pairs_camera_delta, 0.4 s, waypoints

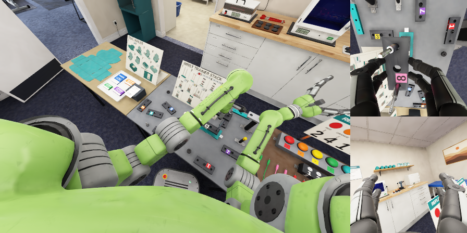R 655 -86 472, 90 -39 -20, 32 90 -28, 126, tips 18 -74 147, 18 74 147, -18 74 147, -18 -74 147. L 239 -11 649, 3 47 88, -60 72 -36, 43, tips 18 4 146, 18 -55 147, -18 -55 147, -18 4 146. Base. Camera 808, 0 -50 -86

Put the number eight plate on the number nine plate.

R: position x=+0 y=+0 z=+0 thumb thumb_x=+0 thumb_y=+0 thumb_z=+0 index index_x=+0 index_y=+0 index_z=+0 middle middle_x=+0 middle_y=+0 middle_z=+0 ring ring_x=+0 ring_y=+0 ring_z=+0 | L: position x=+0 y=+62 z=+107 rotation rx=+0.3 ry=+0.2 rz=-0.1 grip=-15 thumb thumb_x=+0 thumb_y=-25 thumb_z=-15 index index_x=+0 index_y=+49 index_z=-8 middle middle_x=+0 middle_y=+48 middle_z=-8 ring ring_x=+0 ring_y=-36 ring_z=-26 | base forward=+0 left=+0 turn_left=+0.0
